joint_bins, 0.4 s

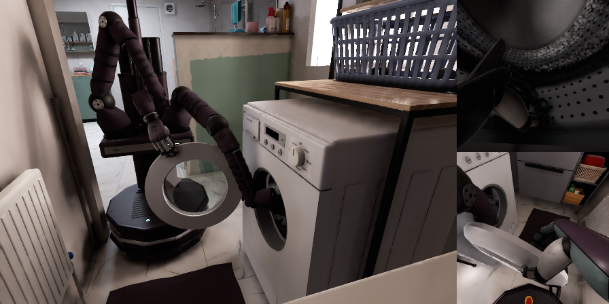R joints -82 34 -32 136 47 -7 17, 349 117 688, -15 45 -88, 98 -3 -19, 37, tips 16 16 140, 22 68 140, 5 68 141, -12 67 136, -27 65 121. L joints 18 92 -33 59 -55 34 146, 572 587 300, 8 9 -99, 33 -94 -6, 36, tips 15 -17 139, 21 -68 141, 4 -67 141, -12 -67 136, -28 -70 120. Torso joints 298. Camera 1359 79 1051, -90 25 -36, 27 96 -2

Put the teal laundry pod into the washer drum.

128 128 128 128 128 128 128 54 130 109 132 129 138 131 129 136 131 128 132 129 128 129 128 119 123 124 138 127 128 129 79 128 128 128 128 128 128 128 128 128 128 128 128 128 128 128 128
